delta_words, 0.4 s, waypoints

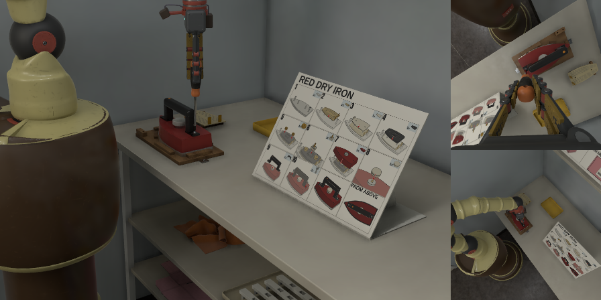R -78 458 1720, 0 100 0, -11 0 99, 31. Base. Camera 701, 0 37 93, 100 -1 0

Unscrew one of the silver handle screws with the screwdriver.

R left 2 near 5 cw 54 close 9 B500500500
